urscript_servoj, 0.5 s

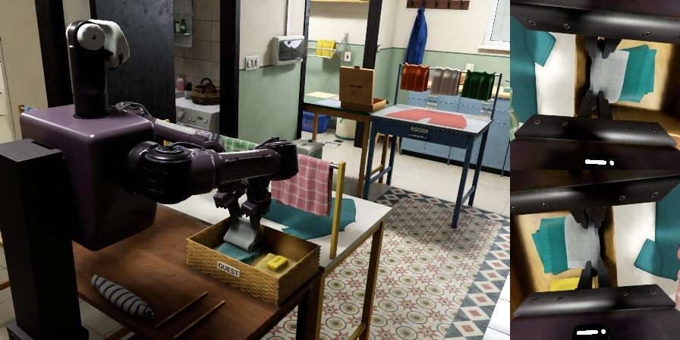R joints 87 17 -107 68 -54 -1 51, 621 -42 123, 24 19 -95, 97 0 24, 9. L joints 87 17 -108 68 -54 -1 52, 622 39 122, 24 -19 -95, -97 0 -25, 9. Torso joints 805. Base. Camera -510 -892 839, 75 57 -34, 61 -79 3
servoj([1.5128, 0.3033, -1.8691, 1.1949, -0.9483, -0.0140, 0.8900]) # right
rq_move(234) # right
servoj([1.5188, 0.2898, -1.8848, 1.1898, -0.9405, -0.0108, 0.9037]) # left
rq_move(234) # left
set_torso([0.805])
set_base([0.000, 0.000, 0.0000])

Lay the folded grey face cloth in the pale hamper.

servoj([1.5055, 0.3488, -1.8608, 1.2974, -0.9495, -0.0696, 0.9279]) # right
rq_move(238) # right
servoj([1.5128, 0.3367, -1.8766, 1.2960, -0.9427, -0.0679, 0.9426]) # left
rq_move(238) # left
set_base([0.000, 0.000, -0.0004])
